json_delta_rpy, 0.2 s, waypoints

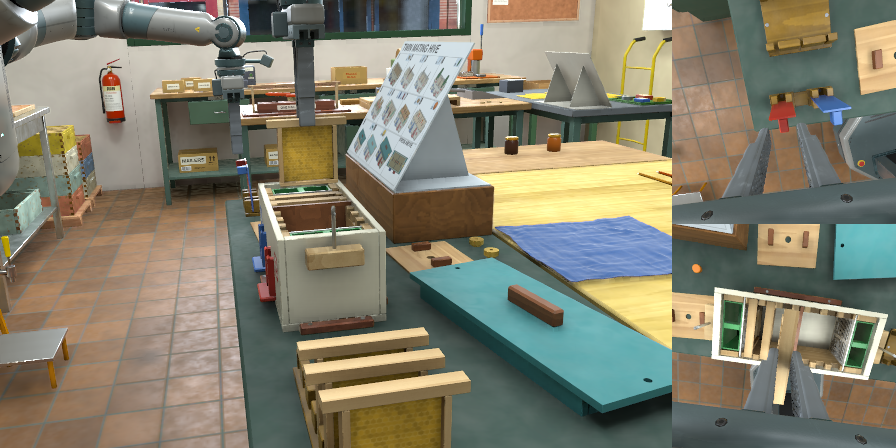R 551 24 268, -1 -1 -100, -16 -99 1, 16. L 538 533 143, 0 0 -100, -16 -99 0, 36. Base. Camera 254 -933 393, 32 90 -29, 94 -35 -3

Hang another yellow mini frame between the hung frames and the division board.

{"right": {"position": {"x": -0.5, "y": -0.1, "z": -10.5}, "rotation": {"roll": 0.2, "pitch": -0.1, "yaw": 0.0}, "grip": 0.08}, "left": {"position": {"x": -0.3, "y": -0.6, "z": 0.5}}}
